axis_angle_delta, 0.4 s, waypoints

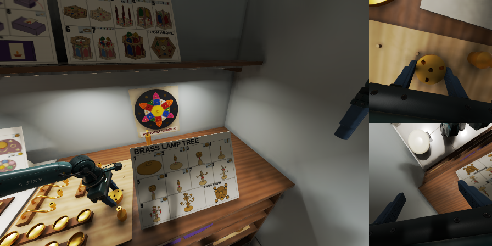R 349 -400 416, -1 0 -100, 0 100 0, 110. L 425 311 30, 8 -22 -97, -95 -32 -1, 57. Base. Head 1 29. Camera 120 2 565, 87 2 -49, 2 -100 0

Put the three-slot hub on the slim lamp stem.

right position: 0.0 0.0 0.0
left position: 0.1 0.0 1.1; rotation: 0.07 0.12 0.99 0.5; gripper: 4.7
base: 0.0 0.0 0.0
